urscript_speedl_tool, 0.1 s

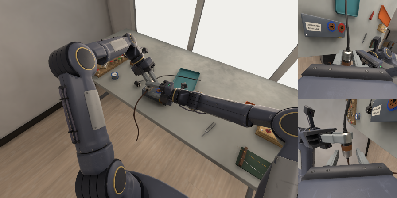R 3 485 495, -87 15 47, 14 99 -7, 55. L 22 484 541, 54 79 -29, 69 -61 -38, 30. Camera 656, 0 75 66, 100 0 0

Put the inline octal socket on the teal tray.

speedl(in_tool([-0.018, -0.005, -0.151, 0.00, 0.00, 0.00]), a=5) # right
rq_move(128) # right
speedl(in_tool([0.000, 0.000, 0.000, 0.00, 0.00, 0.00]), a=5) # left
rq_move(255) # left
